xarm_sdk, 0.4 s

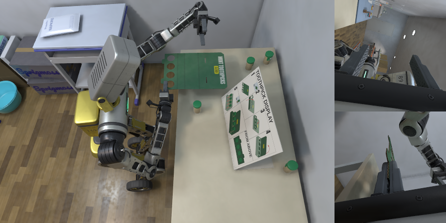R 281 205 122, 9 100 0, 1 0 100, 2. L 499 305 337, -5 -100 3, 8 3 100, 77. Base. Camera 366 -534 1172, -7 47 -88, 99 -6 -11
right.set_servo_cartesian([280.8, 204.8, 122.0, 90.2, -0.4, 175.0])
right.set_gripper_position(14)
left.set_servo_cartesian([499.2, 305.3, 337.2, 88.0, 4.4, -2.8])
left.set_gripper_position(594)
base.move(0.0, 0.0, 0.0)

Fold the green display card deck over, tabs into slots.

right.set_servo_cartesian([282.5, 112.3, 156.8, 89.9, -0.2, 182.1])
right.set_gripper_position(4)
left.set_servo_cartesian([499.1, 305.1, 337.2, 88.0, 4.4, -2.9])
